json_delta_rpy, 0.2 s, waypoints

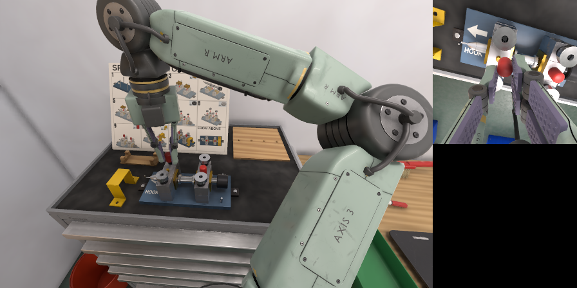R 527 140 1097, 0 -1 -100, 26 -97 1, 17. Base. Camera 242 6 1348, 79 5 -61, 7 -100 0

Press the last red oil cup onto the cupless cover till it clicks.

{"arm": {"position": {"x": -5.2, "y": 7.5, "z": -7.5}, "rotation": {"roll": 0.4, "pitch": 0.0, "yaw": -1.9}, "grip": 0.07}, "base": {"forward": -0.1, "left": 0.1, "turn_left": 0.0}}
